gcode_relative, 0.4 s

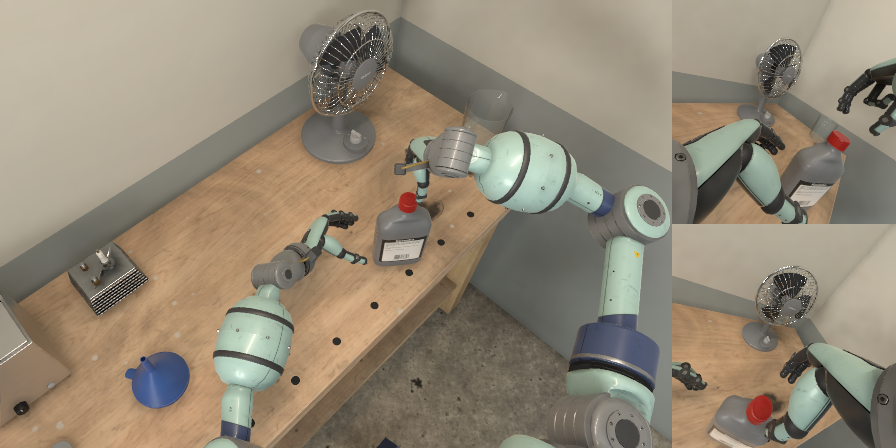R 531 -424 276, -1 1 -100, 75 -66 -1, 64, tips 15 7 124, 24 87 125, 6 86 125, -10 40 66. L 565 -296 167, -48 -71 -52, -83 56 0, 86, tips 15 3 124, 21 -97 125, 4 -98 125, -12 -98 122. Camera 208 134 1043, 39 -40 -83, -70 -71 1

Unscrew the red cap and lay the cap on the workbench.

T1 G91 G1 X0.2 Y2.3 Z-8.6 A0.0 B0.1 C0.5 S65.9
T2 G91 G1 X0.0 Y0.0 Z0.0 A0.0 B0.0 C0.0 S85.6
